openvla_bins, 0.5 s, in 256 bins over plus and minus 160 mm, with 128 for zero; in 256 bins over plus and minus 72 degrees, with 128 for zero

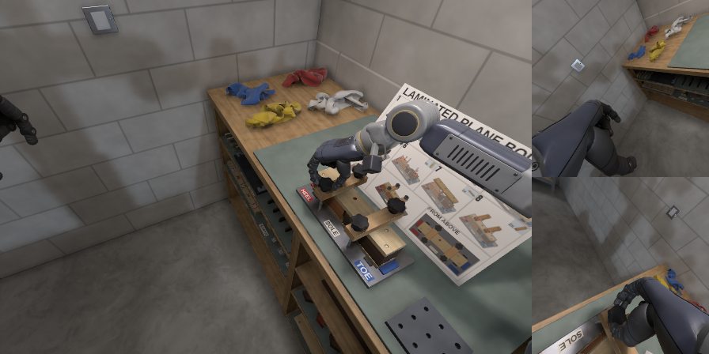R 145 12 612, 0 69 72, -84 -39 37, 27, tips 13 24 124, 24 66 126, 7 67 125, -10 40 63, -21 39 57. L -382 -35 380, 0 69 72, 0 72 -69, 44, tips 15 -6 124, 15 -87 125, 6 -44 74, -10 -40 66, -21 -39 59. Base. Head 0 46. Camera 591, 0 -69 -72

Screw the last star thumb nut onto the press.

128 127 128 128 164 164 31 130 128 127 128 128 128 128 126 127 128 128 125 128 128 126 128 128 128 128 128 128 118 128 128 128 128 128 128 128 128 128 128 128 128 128 128 128 128 128 128 128 128
